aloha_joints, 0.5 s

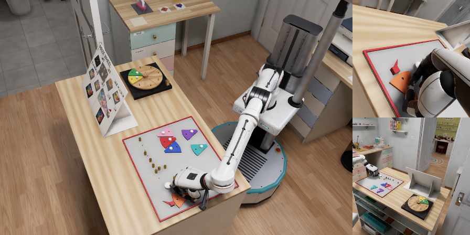R joints -14 64 40 -69 100 73, 822 50 9, 1 -2 -100, 14 -99 2, 0, tips 24 48 154, 26 78 155, 9 62 100, -14 57 89, -30 56 80. Torso joints 464. Base. Camera 1360 394 1267, -52 -40 -75, -65 75 5
[-0.251, 1.108, 0.702, -1.208, 1.743, 1.272, 0.00, 0.024, 0.048, 0.154, 0.026, 0.078, 0.155, 0.009, 0.062, 0.100, -0.014, 0.057, 0.089, -0.030, 0.056, 0.080, 0.464, 0.000, 0.000, 0.000]

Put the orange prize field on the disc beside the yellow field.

[-0.250, 1.083, 0.704, -1.218, 1.766, 1.242, 0.00, 0.026, 0.059, 0.150, 0.027, 0.070, 0.152, 0.009, 0.062, 0.092, -0.014, 0.058, 0.082, -0.030, 0.058, 0.074, 0.464, 0.000, 0.000, 0.000]
